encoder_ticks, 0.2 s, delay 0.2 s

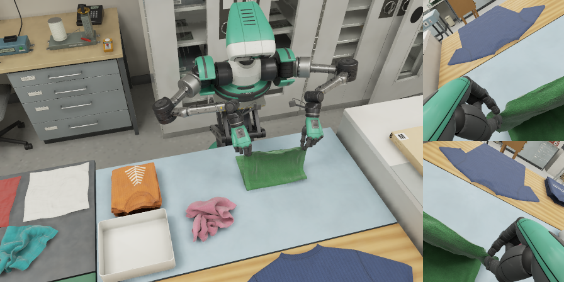R joints 95 49 -66 118 64 -84 69, 530 -90 966, -1 20 -98, 100 1 -1, 0, tips 16 40 123, 16 55 124, 6 45 63, -10 43 56, -22 42 51. L joints 123 63 -97 120 75 -67 66, 535 161 965, 0 -20 -98, -100 -2 0, 0, tips 16 -41 122, 18 -56 124, 7 -45 63, -10 -43 56, -22 -41 51. Torso joints 163. Base. Camera 1510 -416 2077, -69 12 -71, 17 98 -1
3126,2605,1298,3396,2772,1094,2834,0,16,40,123,16,55,124,6,45,63,-10,43,56,-22,42,51,3448,2769,940,3413,2904,1287,2803,0,16,-41,122,18,-56,124,7,-45,63,-10,-43,56,-22,-41,51,163,0,0,2048

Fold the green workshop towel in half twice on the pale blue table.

3092,2639,1292,3464,2762,1096,2870,0,17,55,116,19,38,117,6,45,63,-11,43,56,-21,42,51,3431,2806,927,3477,2887,1293,2832,0,17,-55,116,19,-40,117,7,-45,64,-10,-43,56,-21,-41,51,163,0,0,2048
